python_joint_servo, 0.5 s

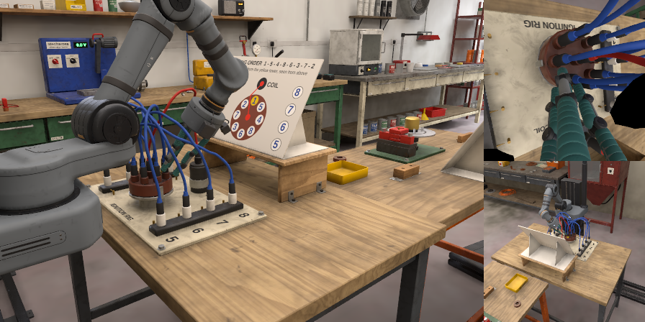R joints -14 9 27 116 9 75 100, 425 189 122, -39 42 -82, -57 59 57, 26. Torso joints 731. Base. Camera -45 -748 446, 58 76 -29, 79 -61 -1
arm.servo_j([-0.236, 0.149, 0.468, 2.028, 0.159, 1.311, 1.749])
arm.gripper.move(0.026)
torso.move(0.731)
base.move(0.000, 0.000, 0.000)

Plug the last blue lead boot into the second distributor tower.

arm.servo_j([-0.199, 0.131, 0.436, 1.956, 0.084, 1.430, 1.749])
arm.gripper.move(0.045)
